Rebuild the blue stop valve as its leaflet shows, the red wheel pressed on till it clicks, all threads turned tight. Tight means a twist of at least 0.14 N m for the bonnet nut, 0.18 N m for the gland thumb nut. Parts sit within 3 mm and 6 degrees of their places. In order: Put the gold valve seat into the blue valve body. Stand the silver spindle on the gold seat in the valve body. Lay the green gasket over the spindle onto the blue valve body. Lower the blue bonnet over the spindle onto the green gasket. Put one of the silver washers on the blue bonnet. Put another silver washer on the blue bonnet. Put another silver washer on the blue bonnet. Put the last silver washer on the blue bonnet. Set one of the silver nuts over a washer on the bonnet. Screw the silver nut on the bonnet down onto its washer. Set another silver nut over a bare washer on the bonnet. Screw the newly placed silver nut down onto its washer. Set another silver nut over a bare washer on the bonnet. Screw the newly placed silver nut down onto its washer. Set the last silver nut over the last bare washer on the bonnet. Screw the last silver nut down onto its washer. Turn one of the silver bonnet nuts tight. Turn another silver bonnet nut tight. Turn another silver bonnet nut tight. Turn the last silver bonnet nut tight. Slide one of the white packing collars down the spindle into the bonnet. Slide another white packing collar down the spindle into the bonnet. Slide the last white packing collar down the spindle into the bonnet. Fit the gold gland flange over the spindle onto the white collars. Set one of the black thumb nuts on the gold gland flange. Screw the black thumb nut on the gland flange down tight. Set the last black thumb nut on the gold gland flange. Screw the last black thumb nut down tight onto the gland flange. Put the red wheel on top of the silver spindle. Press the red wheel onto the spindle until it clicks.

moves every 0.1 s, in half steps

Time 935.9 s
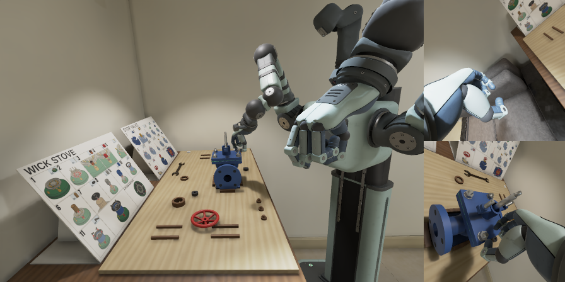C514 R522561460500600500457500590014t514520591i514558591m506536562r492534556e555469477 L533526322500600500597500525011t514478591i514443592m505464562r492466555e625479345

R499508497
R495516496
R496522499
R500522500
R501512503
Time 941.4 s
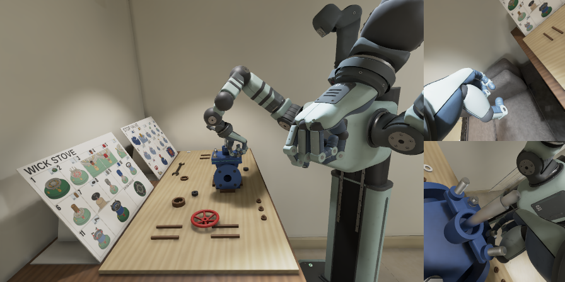C514 R521566458501600501597499526005t513528591i515553592m506538553r492536547e531487491 L533526322500600500597500525011t514478591i514443592m505464562r492466555e625479345

R504496500499466502500t499500500i501500500
R504496501497466501500t498500500i500501500
R503498503500470500500t498499500i500502500
R503498503500476500500i500502499
R502498501500486500500t499498499i500503499
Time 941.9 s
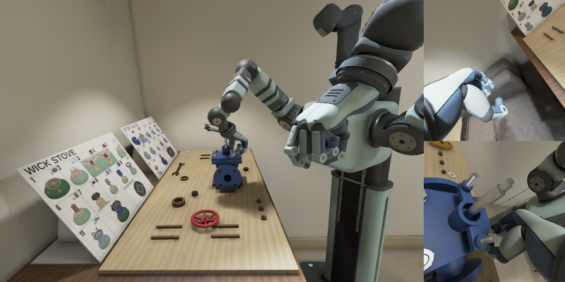C514 R521566458501600500586499550008t512526591i516555592m506538553r492536547e536482480 L533526322500600500597500525011t514478591i514443592m505464562r492466555e625479345

R502500501t500492500i499506500m500499503r500499502
Rt501492499i499505500m500499506r500498505
Rt502495499i499502500m500498506r500498505
R501496503t502500500m500499506r500499505
R503480497t501501500r500500504
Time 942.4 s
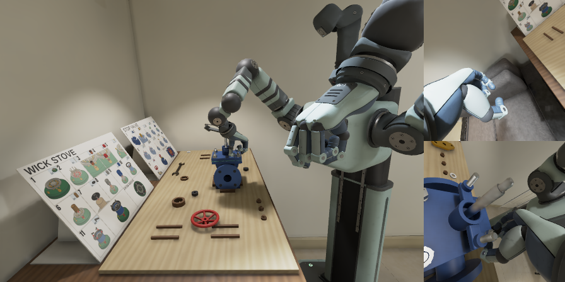C514 R521565458501600501586499551016t513519591i514559592m506536560r492534553e537482479 L533526322500600500597500525011t514478591i514443592m505464562r492466555e625479345

R506462491m499501503e534474475
R505448493e549466463
R503444497e555470459
R503450499
R502458501
